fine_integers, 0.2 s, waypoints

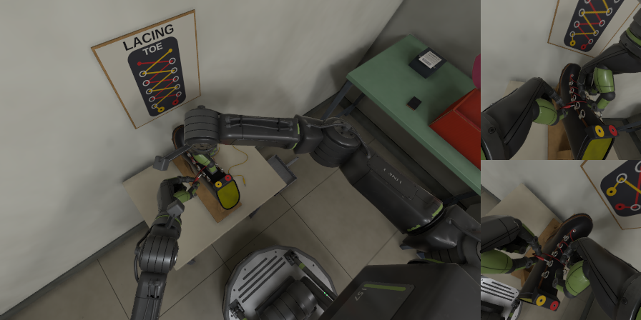R 531 10 186, -45 -13 -88, 89 -6 -45, 5, tips 18 32 107, 18 62 108, 6 43 74, -9 40 66, -21 39 59. L 524 69 169, 8 -82 -56, -98 -17 11, 0, tips 15 -39 124, 16 -56 125, 6 -44 68, -10 -41 60, -22 -40 54. Base. Camera 314 154 800, 27 -34 -90, -62 -78 11
53085,1005,18584,-20350,-19841,6324,532,1772,3203,10673,1845,6156,10817,620,4313,7388,-949,3979,6585,-2093,3938,5945,52405,6859,16917,18020,-14400,8459,0,1499,-3875,12423,1619,-5552,12528,643,-4384,6800,-1010,-4144,6027,-2162,-4018,5444,0,0,0

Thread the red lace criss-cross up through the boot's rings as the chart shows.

52924,1469,18007,-20452,-20090,6112,509,1778,3248,10669,1841,6151,10808,618,4334,7319,-954,3996,6530,-2101,3912,5867,52470,5882,17320,18019,-14401,8460,0,1578,-4449,12259,1701,-5007,12355,637,-4375,6777,-1021,-4169,6023,-2074,-4023,5525,-2,37,1
